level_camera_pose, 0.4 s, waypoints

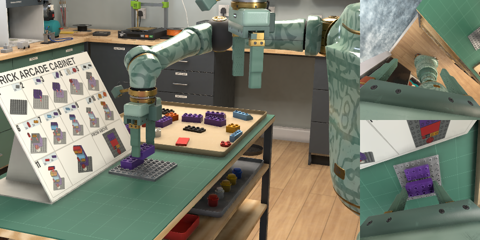R -86 443 1423, 0 100 0, 42 0 91, 62. L 122 193 1072, 0 100 0, -15 0 99, 110. Base. Camera 499, 0 25 97, 100 -1 0
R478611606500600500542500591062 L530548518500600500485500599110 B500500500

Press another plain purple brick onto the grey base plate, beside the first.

R479613606500600500542500591052
